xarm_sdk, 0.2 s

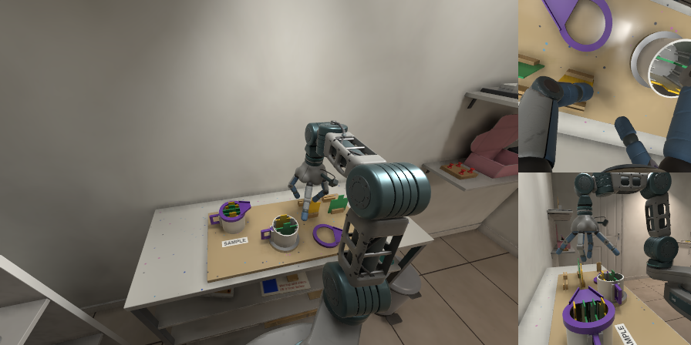R 509 -149 1025, 0 1 -100, 47 88 1, 46, tips 0 -33 158, 124 0 138, 0 32 157, -124 0 138. Camera 26 144 1522, 79 -17 -58, -21 -98 0
arm.set_servo_cartesian([509.1, -149.3, 1024.8, 179.7, -0.2, 151.9])
arm.set_gripper_position(244)
arm.move_thumb(0.0, -32.5, 157.8)
arm.move_index(124.1, 0.0, 138.0)
arm.move_middle(0.0, 32.5, 157.2)
arm.move_ring(-123.7, 0.0, 138.2)

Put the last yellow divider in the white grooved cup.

arm.set_servo_cartesian([514.9, -165.1, 1022.7, 180.2, -0.1, 160.9])
arm.set_gripper_position(246)
arm.move_middle(0.0, 33.1, 157.1)
arm.move_ring(-123.7, 0.0, 138.1)
